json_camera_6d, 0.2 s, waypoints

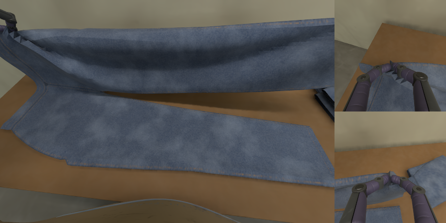R 441 -191 273, 20 -18 96, 96 23 -16, 0, tips 0 -9 143, 0 8 143. L -447 -233 378, -17 -11 98, 97 -21 14, 0, tips 0 10 145, 0 -5 144. Base. Head 6 54. Camera 1211, 0 -58 -81
{"right": {"position": [0.441, -0.191, 0.273], "rotation": [0.188, -0.957, -0.220, 0.961, 0.225, -0.159], "gripper": 0.000, "thumb": [0.000, -0.009, 0.143], "index": [0.000, 0.008, 0.143]}, "left": {"position": [-0.447, -0.233, 0.378], "rotation": [-0.186, -0.973, -0.137, 0.968, -0.205, 0.144], "gripper": 0.000, "thumb": [0.000, 0.010, 0.145], "index": [0.000, -0.005, 0.144]}, "base": [0.000, 0.000, 0.000], "head": [0.098, 0.949]}

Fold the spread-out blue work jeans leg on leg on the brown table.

{"right": {"position": [0.444, -0.190, 0.272], "rotation": [0.188, -0.957, -0.219, 0.961, 0.225, -0.160], "gripper": 0.000, "thumb": [0.000, 0.017, 0.127], "index": [0.000, -0.029, 0.116]}, "left": {"position": [-0.449, -0.233, 0.377], "rotation": [-0.186, -0.973, -0.138, 0.968, -0.205, 0.146], "gripper": 0.000, "thumb": [0.000, -0.020, 0.125], "index": [0.000, 0.033, 0.115]}, "base": [0.000, 0.000, 0.000], "head": [0.098, 0.948]}
